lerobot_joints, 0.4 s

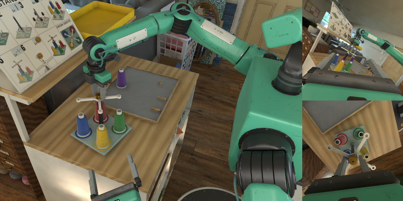R joints 109 8 -112 69 -66 80 164, 680 1 229, 0 0 -100, -95 33 0, 40. L joints -27 55 18 128 -25 29 -71, 464 305 249, 62 -76 20, -77 -53 36, 110. Torso joints 592. Base. Camera 243 677 865, 23 -73 -64, -93 -35 7
{"right_j1.pos": 108.8, "right_j2.pos": 8.2, "right_j3.pos": -111.6, "right_j4.pos": 68.7, "right_j5.pos": -65.7, "right_j6.pos": 80.0, "right_j7.pos": 163.8, "right_grip.pos": 36, "left_j1.pos": -27.1, "left_j2.pos": 54.8, "left_j3.pos": 18.3, "left_j4.pos": 128.2, "left_j5.pos": -24.8, "left_j6.pos": 28.8, "left_j7.pos": -70.8, "left_grip.pos": 100, "t1.pos": 591.8, "forward.pos": 0.0, "left.pos": 0.0, "turn_left.pos": 0.0}

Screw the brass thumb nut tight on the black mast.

{"right_j1.pos": 107.4, "right_j2.pos": 8.7, "right_j3.pos": -109.2, "right_j4.pos": 68.7, "right_j5.pos": -67.9, "right_j6.pos": 81.4, "right_j7.pos": 133.9, "right_grip.pos": 36, "left_j1.pos": -27.1, "left_j2.pos": 54.8, "left_j3.pos": 18.1, "left_j4.pos": 128.2, "left_j5.pos": -24.9, "left_j6.pos": 28.8, "left_j7.pos": -70.9, "left_grip.pos": 100, "t1.pos": 592.6, "forward.pos": 0.1, "left.pos": 0.1, "turn_left.pos": 0.0}
